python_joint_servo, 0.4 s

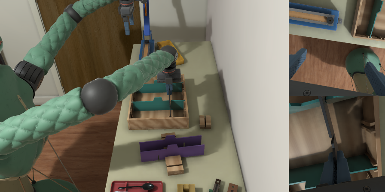R joints 113 -7 -112 73 -61 75 -23, 757 317 84, 0 0 -100, 100 10 0, 3. L joints 150 80 -117 113 111 -115 35, 542 550 320, 0 0 -100, 0 -100 0, 110. Torso joints 463. Camera 863 -846 977, -16 77 -61, 99 14 -8
right.servo_j([1.977, -0.123, -1.949, 1.281, -1.056, 1.306, -0.409])
right.gripper.move(0.003)
left.servo_j([2.613, 1.403, -2.048, 1.970, 1.944, -2.010, 0.609])
left.gripper.move(0.110)
torso.move(0.463)

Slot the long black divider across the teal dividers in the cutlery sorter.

right.servo_j([1.965, -0.124, -1.955, 1.284, -1.065, 1.297, -0.412])
right.gripper.move(0.000)
